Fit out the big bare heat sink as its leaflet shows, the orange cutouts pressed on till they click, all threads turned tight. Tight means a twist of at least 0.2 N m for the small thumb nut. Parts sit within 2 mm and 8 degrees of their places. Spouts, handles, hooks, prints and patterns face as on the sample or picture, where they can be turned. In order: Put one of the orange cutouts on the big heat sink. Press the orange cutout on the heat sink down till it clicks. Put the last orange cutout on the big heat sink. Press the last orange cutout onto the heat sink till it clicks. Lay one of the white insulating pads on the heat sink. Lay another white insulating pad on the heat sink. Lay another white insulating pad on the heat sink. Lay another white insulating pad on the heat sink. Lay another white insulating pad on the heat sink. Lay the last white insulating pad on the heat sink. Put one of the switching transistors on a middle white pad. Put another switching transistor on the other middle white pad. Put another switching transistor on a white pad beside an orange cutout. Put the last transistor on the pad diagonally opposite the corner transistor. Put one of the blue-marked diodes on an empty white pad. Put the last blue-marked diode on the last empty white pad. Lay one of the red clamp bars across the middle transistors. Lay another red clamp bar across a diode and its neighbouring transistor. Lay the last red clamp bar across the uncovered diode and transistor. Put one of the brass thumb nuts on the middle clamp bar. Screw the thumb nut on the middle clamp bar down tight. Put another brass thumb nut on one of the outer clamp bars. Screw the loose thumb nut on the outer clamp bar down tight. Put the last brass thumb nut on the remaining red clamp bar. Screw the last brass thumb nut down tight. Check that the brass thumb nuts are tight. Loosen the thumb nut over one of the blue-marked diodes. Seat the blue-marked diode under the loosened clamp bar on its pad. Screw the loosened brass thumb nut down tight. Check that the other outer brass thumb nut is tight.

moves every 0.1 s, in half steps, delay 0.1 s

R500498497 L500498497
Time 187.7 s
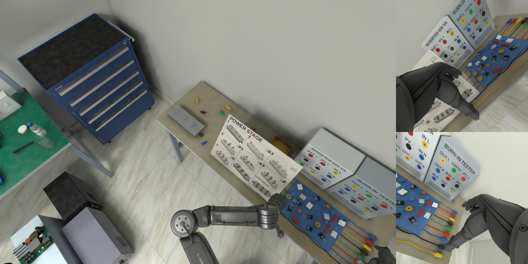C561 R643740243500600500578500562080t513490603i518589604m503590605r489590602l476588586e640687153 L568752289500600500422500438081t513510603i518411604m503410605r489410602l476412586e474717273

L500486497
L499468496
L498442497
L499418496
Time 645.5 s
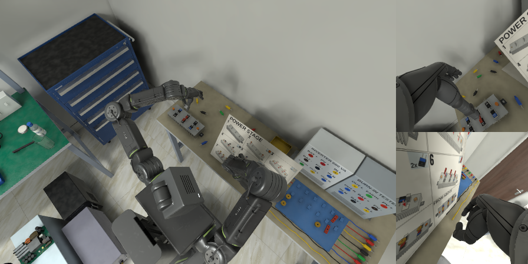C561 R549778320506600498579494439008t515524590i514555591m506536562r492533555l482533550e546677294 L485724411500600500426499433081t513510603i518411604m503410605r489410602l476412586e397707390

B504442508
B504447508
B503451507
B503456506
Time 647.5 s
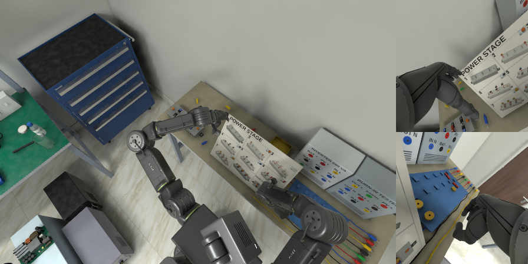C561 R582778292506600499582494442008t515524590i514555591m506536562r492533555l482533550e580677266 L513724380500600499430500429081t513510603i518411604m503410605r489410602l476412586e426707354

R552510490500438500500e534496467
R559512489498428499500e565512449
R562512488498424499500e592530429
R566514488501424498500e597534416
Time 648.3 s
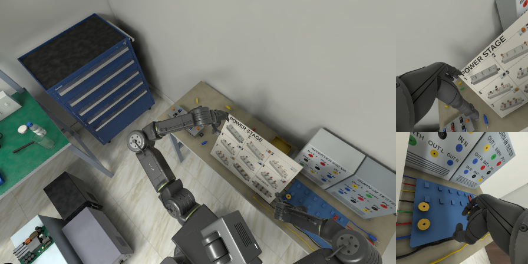C561 R600782290506600502599493513011t514523590i514557591m506536562r492533555l482533550e601683245 L513724380500600499429500429081t513510603i518411604m503410605r489410602l476412586e426707354

R567512486504422497500e570590327
R569514487504422497500e547588330
R568512488504422497500e524582345
R566512488501422498500e508572368
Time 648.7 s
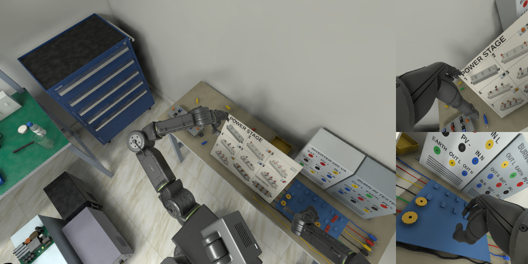C561 R611784288505600505583493556011t514523590i514557591m506536562r492533555l482533550e614696218 L513724380500600499429500429081t513510603i518411604m503410605r489410602l476412586e426707354

R565512489501422498500e499558393
R563512489503424499500e494546421
R559510489503432499500e494532448
R554508490504440500500e497522474
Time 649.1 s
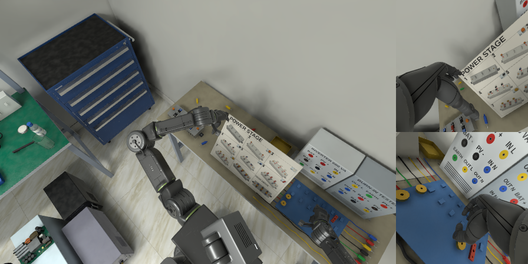C561 R621787286503600506549493587011t514523590i514557591m506536562r492533555l482533550e615706199 L513724380500600499429500429081t513510603i518411604m503410605r489410602l476412586e426707354

R548506492504446497500e501514494
R545506495504450497500e504524497
R544504497504450497500e505546494
R540506495503450499500e506566492
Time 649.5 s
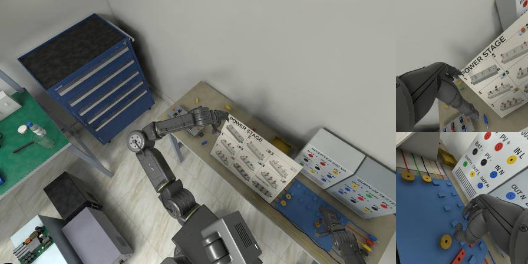C561 R630788285501600508518492598011t514523590i514557591m506536562r492533555l482533550e615710195 L513724380500600500430500429081t513510603i518411604m503410605r489410602l476412586e426707354

R546508493503442499500
R552510490503434499500
R558510490503426499500
R562510492504422500500
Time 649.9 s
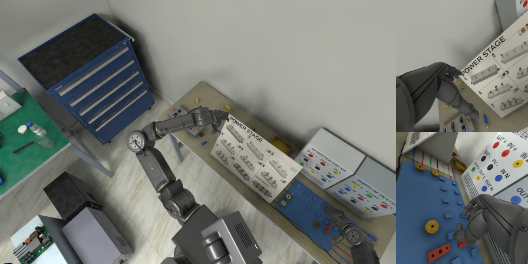C561 R638790284498600508487492599011t514523590i514557591m506536562r492533555l482533550e616721195 L513724380500600500430500429081t513510603i518411604m503410605r489410602l476412586e426707354

R558510495504426500500
R552510494503434499500
R534506494503456499500
R516502494501476498500
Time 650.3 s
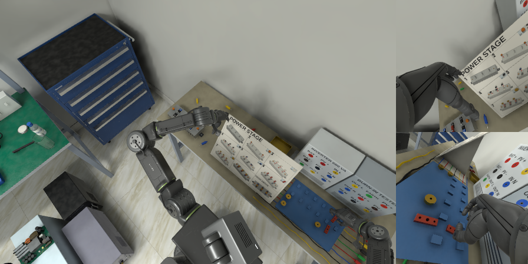C561 R648792283494599509446489584011t514523590i514557591m506536562r492533555l482533550e619728209 L513724380500600500430500429081t513510603i518411604m503410605r489410602l476412586e426707354

R504498497
hold
hold
hold
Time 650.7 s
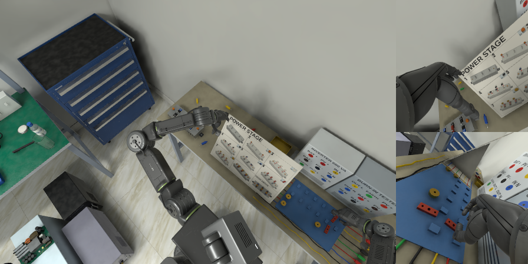C561 R650792283493599509438489578011t514523590i514557591m506536562r492533555l482533550e619730214 L513724380500600500430500429081t513510603i518411604m503410605r489410602l476412586e426707354

hold
hold
R498498499
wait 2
R498506499
R498516499
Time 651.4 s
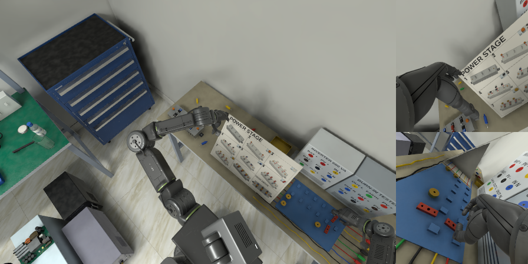C561 R651792283494599508438490578011t514523590i514557591m506536562r492533555l482533550e619730214 L513724380500600500430500429081t513510603i518411604m503410605r489410602l476412586e426707354

R498526499500502500500e500508513
R498532499
R496532498
R497528496
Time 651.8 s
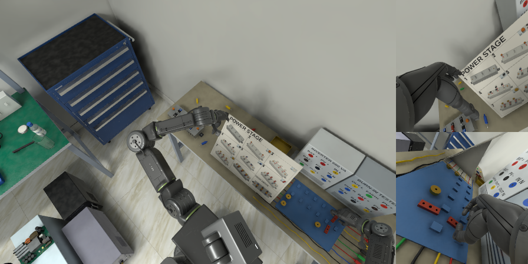C561 R651796283494599508438489578011t514523590i514557591m506536562r492533555l482533550e619731216 L513724380500600500430500429081t513510603i518411604m503410605r489410602l476412586e426707354

R499520497
R499514497
R498508499
hold
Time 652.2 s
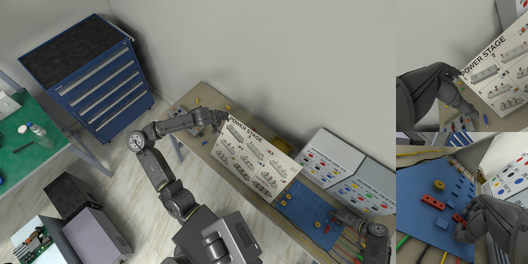C561 R651800283494599508439489578011t514523590i514557591m506536562r492533555l482533550e619733217 L513724380500600500430500429081t513510603i518411604m503410605r489410602l476412586e426707354

hold
Rt500502500i500497500
Rt500504500i500495500
hold
Ri501495500
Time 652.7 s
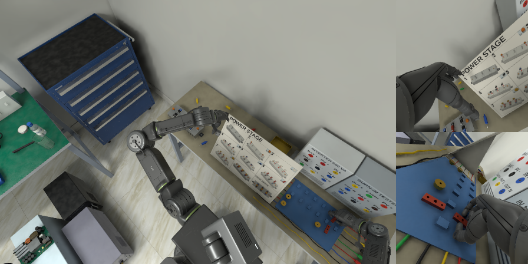C561 R650801283494599508439490578008t514524590i515554592m506536562r492533555l482533550e619733217 L513724380500600500430500429081t513510603i518411604m503410605r489410602l476412586e426707354

Rt501502500i501495500
Ri500495500
Rt500499499i500499499
Rt500502498i500497497m500500498r500501498l500500498
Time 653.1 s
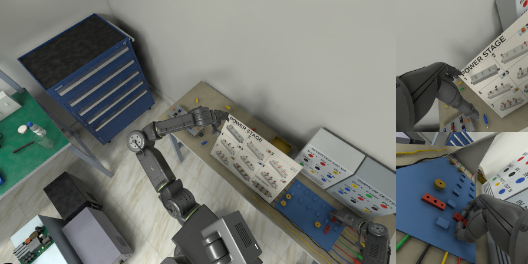C561 R650801283494599508439490578004t515526591i515550592m506536562r492533555l482533550e619733217 L513724380500600500430500429081t513510603i518411604m503410605r489410602l476412586e426707354

Rt500504498i501497497m500500497r500500497l501500498
Rt501505498i501496498
Rm500500497r500500498l501501498
Rr500500498
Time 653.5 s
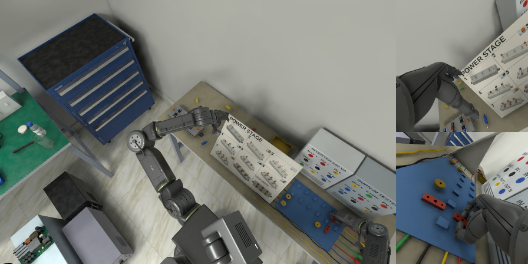C561 R650801283494599508439490578004t515526590i515549591m506536559r492534553l482533548e619733217 L513724380500600499430500429081t513510603i518411604m503410605r489410602l476412586e426707354

Rt500505499m500500497r500500498l500500498
Rr500500498l500500498
R498496499
R498494499i500495498m500500498r500500498l500500498
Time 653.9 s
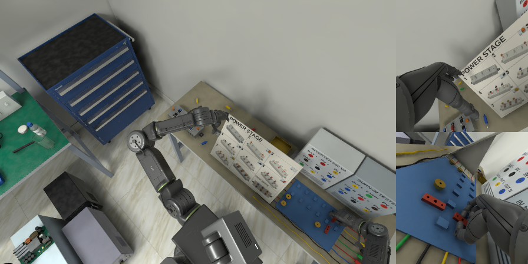C561 R650801283494599508439490578004t515527590i516549591m506537556r492534550l482533546e619733217 L513724380500600500430500429081t513510603i518411604m503410605r489410602l476412586e426707354

R498490499
R498486499
R499480497i501495498m500501498r500501499l500501499
R499466497
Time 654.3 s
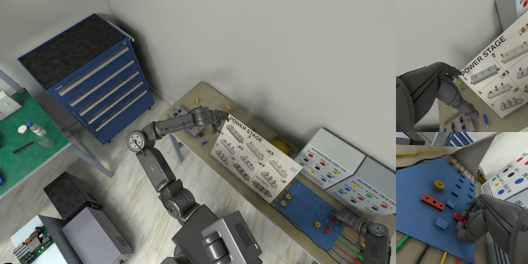C561 R650800283494599508439490578004t514527590i515549591m506537554r492534549l482533544e619733216 L513724380500600500430500429081t513510603i518411604m503410605r489410602l476412586e426707354

R499452497
R495434496
R490424493r500501499l500501499e501460474
R479430479499500502500
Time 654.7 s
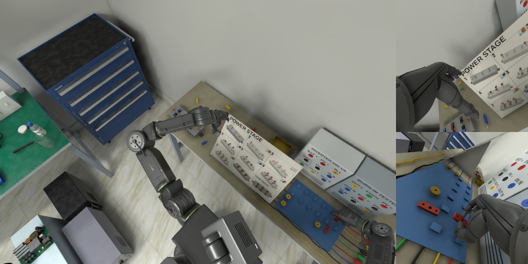C561 R650793283494599508439490578004t514527590i515549591m506538553r492534548l482534543e619730214 L513724380500600499430500429081t513510603i518411604m503410605r489410602l476412586e426707354

R464448465
R444468442
R428480425
R414486412
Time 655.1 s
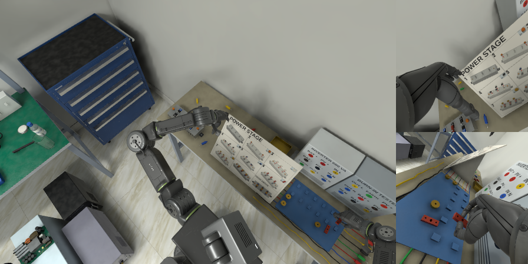C561 R645783278494599508439490578004t514527590i515549591m506538553r492535547l481535542e618724204 L513724380500600499430500429081t513510603i518411604m503410605r489410602l476412586e426707354

R406490405e456498376
R404490405e447502381
R409492409
R422494422
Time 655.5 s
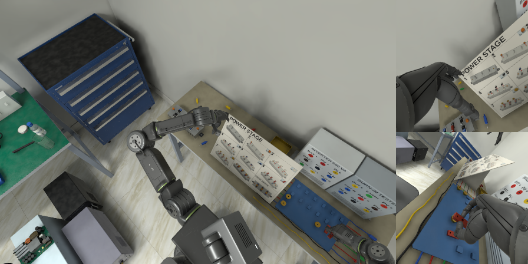C561 R633781265494599508439490578004t514527590i515549591m506538553r492535547l481535542e611723182 L513724380500600499429500429081t513510603i518411604m503410605r489410602l476412586e426706354

R438494439
R461496461
hold
hold
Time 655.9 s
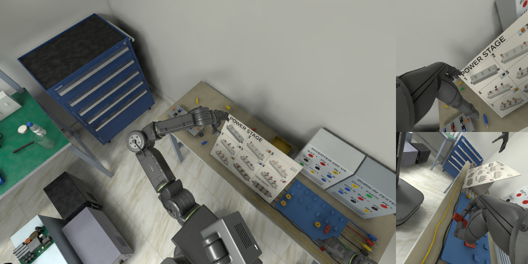C561 R619780252494599508439490578004t514527590i515549591m506538553r492535547l481535542e602724169 L513724380500600499430500429081t513510603i518411604m503410605r489410602l476412586e426706354

hold
hold
hold
B500503500
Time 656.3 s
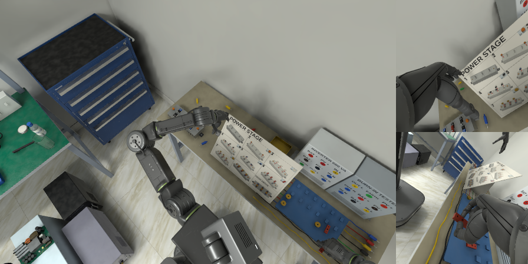C561 R619780251493599508439489578004t514527590i515549591m506538553r492535547l481535542e602725169 L513724380500600499430500429081t513510603i518411604m503410605r489410602l476412586e426706354

B500508499
B499514498
B499520497
B498526496
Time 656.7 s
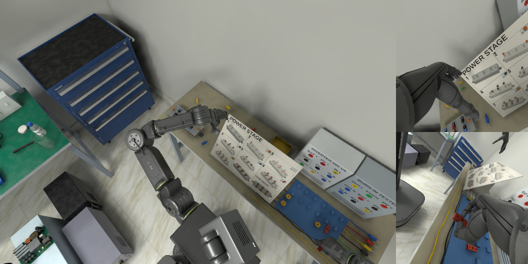C561 R616781253493599508439489579004t514527590i515549591m506538553r492535547l481535542e600725170 L512724382500600500429500429081t513510603i518411604m503410605r489410602l476412586e424706356

B498532495
B498537495
B498542495
B498547494
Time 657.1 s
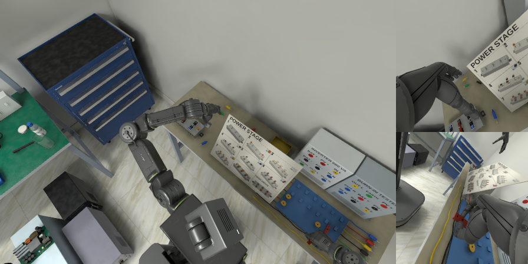C561 R606780260493599508440489579004t514527590i515549591m506538553r492535547l481535542e590725177 L503724390500600500428500430081t513510603i518411604m503410605r489410602l476412586e417706365

B497552492
B497556492
B497560492
B497564491
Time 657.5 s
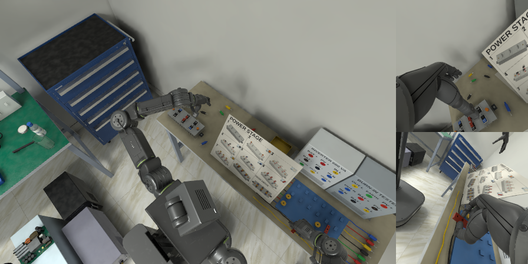C561 R593780270493599508442489580004t514527590i515549591m506538553r492535547l481535542e573725189 L492724403500600500427500432081t513510603i518411604m503410605r489410602l476412586e404706380

B497567490
B497570490
B497572490
B496575490
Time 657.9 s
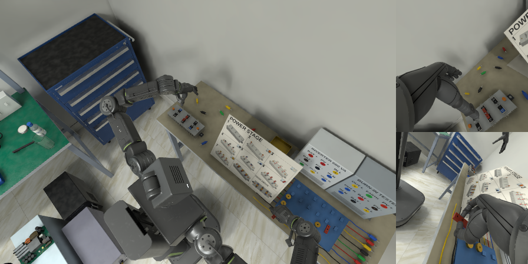C561 R574780286494599509444489582004t514527590i515549591m506538553r492535547l481535542e552725205 L476724421500600500425500434081t513510603i518411604m503410605r489410602l476412586e388706401

B496577489
B496578489
B497578489
B497578489
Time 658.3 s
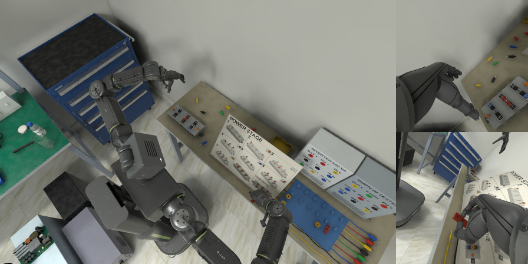C561 R549780307494599509446489584004t514527590i515549591m506538553r492535547l481535542e527725224 L456724445500600500423500436081t513510603i518411604m503410605r489410602l476412586e369706425

B496578489
B496578489
B496577490
B497575490
